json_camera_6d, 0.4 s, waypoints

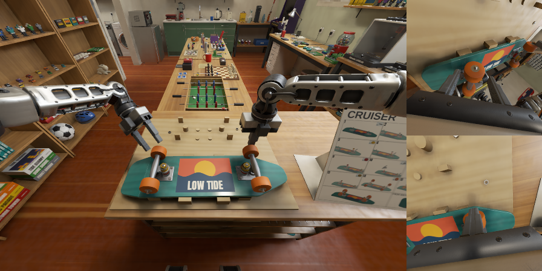R 177 27 498, -1 71 71, 100 0 1, 0. L -183 29 486, 56 82 14, 77 -44 -46, 63. Base. Head 0 45. Camera 473, 0 -71 -71
{"right": {"position": [0.177, 0.027, 0.498], "rotation": [-0.004, -0.707, 0.707, 1.000, 0.003, 0.008], "gripper": 0.000}, "left": {"position": [-0.183, 0.029, 0.486], "rotation": [0.320, -0.363, 0.875, 0.766, -0.445, -0.465], "gripper": 0.063}, "base": [0.000, 0.000, 0.000], "head": [-0.002, 0.786]}

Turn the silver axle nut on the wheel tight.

{"right": {"position": [0.161, 0.028, 0.499], "rotation": [-0.003, -0.707, 0.707, 1.000, 0.003, 0.008], "gripper": 0.000}, "left": {"position": [-0.183, 0.029, 0.486], "rotation": [0.320, -0.363, 0.875, 0.766, -0.445, -0.465], "gripper": 0.063}, "base": [0.000, 0.000, 0.000], "head": [-0.004, 0.784]}
